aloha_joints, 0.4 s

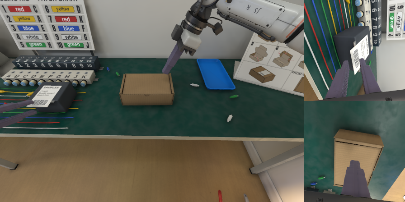R joints 95 27 -84 70 -75 82 -45, 577 -83 935, 5 37 -93, -100 3 -4, 0. L joints 114 117 -123 125 -86 27 -104, 447 404 889, 82 -31 -48, 50 -4 87, 26. Torso joints 274. Base. Head -3 49. Camera 148 -4 1240, 66 -3 -75, -5 -100 0
[1.983, 2.041, -2.147, 2.177, -1.507, 0.474, -1.807, 0.20, 1.657, 0.477, -1.463, 1.220, -1.305, 1.436, -0.791, 0.00, 0.274, 0.000, 0.000, 0.000, -0.050, 0.849]

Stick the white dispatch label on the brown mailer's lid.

[1.976, 1.954, -2.194, 2.146, -1.572, 0.399, -1.722, 0.00, 1.657, 0.477, -1.463, 1.220, -1.305, 1.435, -0.792, 0.00, 0.274, 0.000, 0.000, 0.000, -0.051, 0.849]
